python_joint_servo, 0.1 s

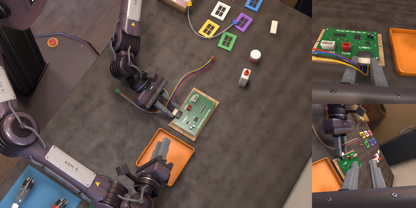R joints 84 46 -116 44 24 90 -153, 616 -275 185, -6 95 -31, 46 30 83, 20. L joints 58 10 -97 83 9 -63 -97, 589 -115 30, 84 -17 -51, -20 -98 0, 22. Torso joints 676. Camera 738 -666 1561, -12 34 -93, 93 37 1
right.servo_j([1.464, 0.810, -2.027, 0.771, 0.425, 1.579, -2.664])
right.gripper.move(0.020)
left.servo_j([1.006, 0.176, -1.700, 1.442, 0.157, -1.092, -1.694])
left.gripper.move(0.022)
torso.move(0.676)

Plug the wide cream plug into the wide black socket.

left.servo_j([1.005, 0.176, -1.700, 1.443, 0.157, -1.091, -1.695])
left.gripper.move(0.000)
